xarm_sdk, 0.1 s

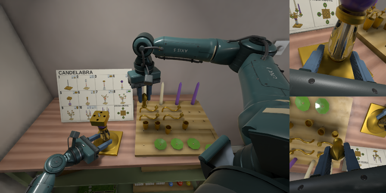R 434 -286 247, 0 0 -100, 23 97 0, 26. L 502 -106 44, 28 -90 -33, -96 -29 0, 54. Base. Head -35 37. Camera 99 -50 567, 65 -46 -61, -58 -81 0
right.set_servo_cartesian([434.0, -286.4, 246.9, -179.7, 0.1, 166.8])
right.set_gripper_position(198)
left.set_servo_cartesian([501.6, -106.5, 44.1, -179.4, -70.8, -73.7])
left.set_gripper_position(421)
base.move(0.0, 0.0, 0.0)
head.move(-35.5, 37.3)

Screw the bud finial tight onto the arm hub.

right.set_servo_cartesian([452.4, -242.2, 259.2, -179.7, 0.1, 181.2])
right.set_gripper_position(6)
left.set_servo_cartesian([501.2, -106.2, 38.4, -180.0, -70.0, -73.1])
left.set_gripper_position(418)
base.move(-0.1, -0.3, 0.0)
